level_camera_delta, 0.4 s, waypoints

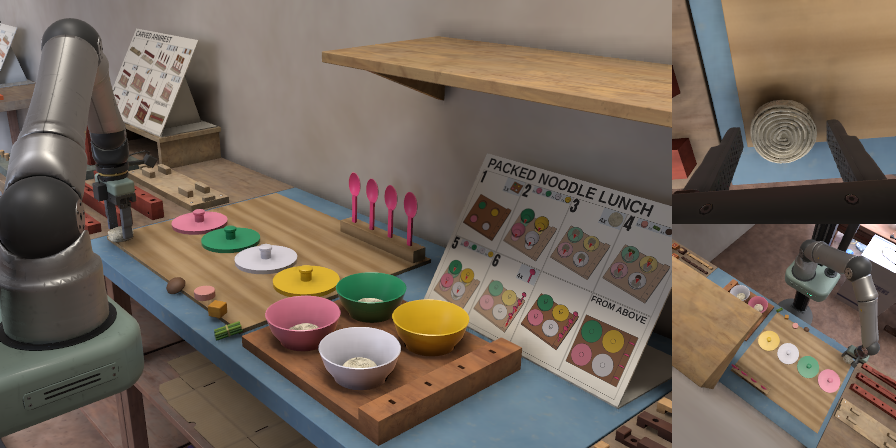R -499 615 1595, 0 100 0, 62 0 -78, 70. Base. Camera 650, -1 36 93, 100 2 0

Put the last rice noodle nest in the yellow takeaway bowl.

R500500500500500500478 B500500500
